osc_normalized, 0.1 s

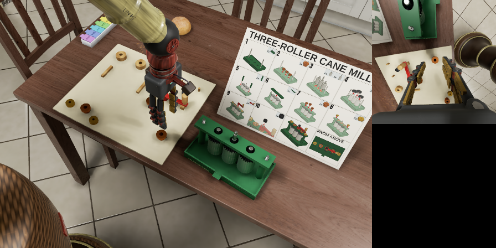R 561 151 148, 0 -1 -100, -88 -47 0, 50. Camera 356 -373 898, 26 51 -82, 90 -44 1

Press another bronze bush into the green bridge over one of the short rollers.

[-0.023, 0.024, -0.102, 0.000, 0.000, 0.000, 0.24]
